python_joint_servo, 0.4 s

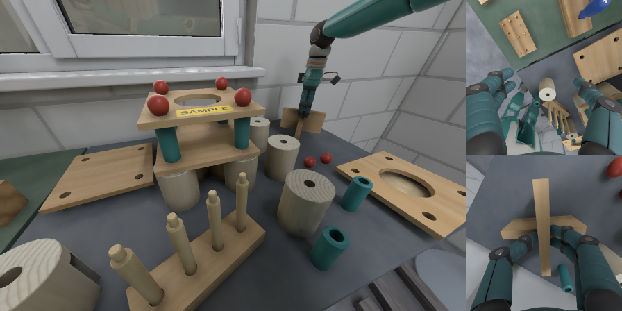R joints 44 87 -53 56 103 -74 -130, 385 -673 103, -2 2 -100, -32 95 3, 15, tips 0 -16 146, 12 16 147, -12 16 147. L joints 110 60 -89 90 -72 85 -3, 511 182 296, 1 0 -100, 58 -81 1, 96, tips 0 57 146, 12 -56 147, -12 -55 147. Torso joints 473. Base. Head -46 34. Camera 170 -63 303, 58 -59 -57, -72 -70 0
right.servo_j([0.774, 1.518, -0.916, 0.979, 1.793, -1.297, -2.274])
right.gripper.move(0.015)
right.move_thumb(0.000, -0.016, 0.146)
right.move_index(0.012, 0.016, 0.147)
right.move_middle(-0.012, 0.016, 0.147)
left.servo_j([1.922, 1.044, -1.547, 1.565, -1.260, 1.475, -0.058])
left.gripper.move(0.096)
left.move_thumb(0.000, 0.057, 0.146)
left.move_index(0.012, -0.056, 0.147)
left.move_middle(-0.012, -0.055, 0.147)
torso.move(0.473)
base.move(0.000, 0.000, 0.000)
head.move(-0.797, 0.601)

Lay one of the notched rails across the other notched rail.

right.servo_j([0.764, 1.573, -0.899, 1.046, 1.801, -1.290, -2.245])
right.gripper.move(0.022)
right.move_thumb(0.000, -0.018, 0.146)
right.move_index(0.012, 0.017, 0.147)
right.move_middle(-0.012, 0.017, 0.147)
left.move_middle(-0.012, -0.056, 0.147)
